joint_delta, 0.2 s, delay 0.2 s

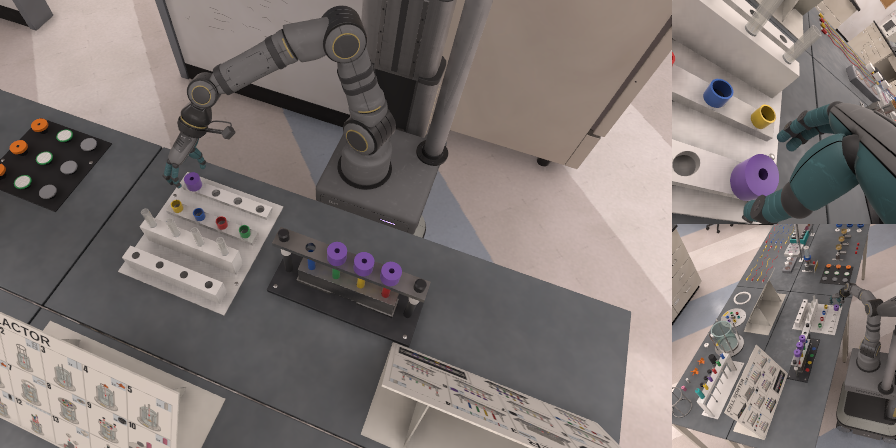R joints 105 11 47 107 22 37 -51, 332 -354 65, 0 0 -100, 91 -40 0, 61, tips 13 3 105, 20 76 106, 6 76 106. Torso joints 377. Base. Camera 830 205 990, -47 -17 -86, -38 93 2

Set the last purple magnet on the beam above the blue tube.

R496509498511498479496495t500503500i500496500m500495500 B500500500
